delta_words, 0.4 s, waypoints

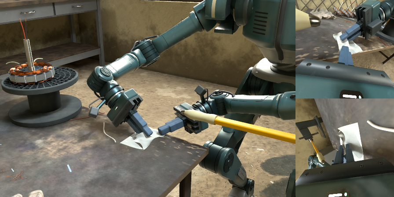R -13 412 743, 64 62 -46, -50 79 36, 9. L 35 419 773, -87 19 -44, -45 2 89, 0. Camera 432, -1 38 92, 100 2 0

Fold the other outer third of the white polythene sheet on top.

R right 3 up 10 near 3 tipaway 15 tipleft 20 open 29 L down 1 near 1 tipaway 0 open 1
